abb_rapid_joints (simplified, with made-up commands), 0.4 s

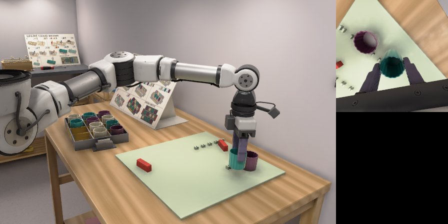R joints -28 102 93 80 79 89 -21, 819 -128 86, 1 0 -100, -52 -85 -1, 48. Torso joints 578. Base. Camera 218 -647 467, 53 79 -32, 84 -55 3
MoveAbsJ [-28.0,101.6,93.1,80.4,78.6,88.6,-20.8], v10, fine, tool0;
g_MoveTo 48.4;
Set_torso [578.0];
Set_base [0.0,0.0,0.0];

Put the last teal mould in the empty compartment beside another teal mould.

MoveAbsJ [-35.7,105.6,88.5,86.5,74.6,92.0,-18.6], v200, fine, tool0;
g_MoveTo 42.4;
